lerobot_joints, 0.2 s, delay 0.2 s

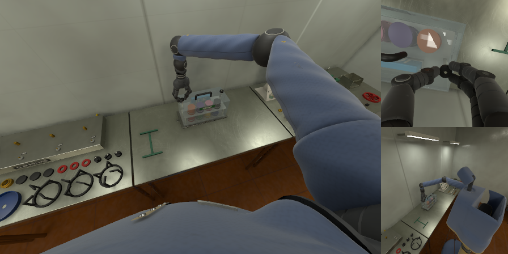R joints 88 12 -102 71 -78 1 37, 880 23 214, 0 0 -100, -38 92 0, 18, tips 0 -21 176, 15 18 177, -15 20 178. Torso joints 941. Base. Head -2 54. Camera 134 -7 896, 58 -2 -81, -4 -100 0
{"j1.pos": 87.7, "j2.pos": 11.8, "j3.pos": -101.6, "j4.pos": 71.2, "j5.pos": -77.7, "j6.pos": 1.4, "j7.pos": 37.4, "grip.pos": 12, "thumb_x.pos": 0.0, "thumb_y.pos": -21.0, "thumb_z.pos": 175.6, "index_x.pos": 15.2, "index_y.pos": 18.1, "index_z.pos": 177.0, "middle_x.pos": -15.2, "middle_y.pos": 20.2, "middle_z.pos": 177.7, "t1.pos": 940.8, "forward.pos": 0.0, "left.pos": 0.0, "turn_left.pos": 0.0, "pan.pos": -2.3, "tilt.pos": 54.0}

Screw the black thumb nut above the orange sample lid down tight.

{"j1.pos": 84.6, "j2.pos": 12.3, "j3.pos": -95.7, "j4.pos": 70.7, "j5.pos": -81.6, "j6.pos": -3.0, "j7.pos": 82.3, "grip.pos": 2, "thumb_x.pos": 0.0, "thumb_y.pos": -8.4, "thumb_z.pos": 170.5, "index_x.pos": 15.2, "index_y.pos": 10.9, "index_z.pos": 174.0, "middle_x.pos": -15.2, "middle_y.pos": 10.1, "middle_z.pos": 174.4, "t1.pos": 939.6, "forward.pos": 0.0, "left.pos": 0.0, "turn_left.pos": 0.0, "pan.pos": -2.4, "tilt.pos": 54.0}
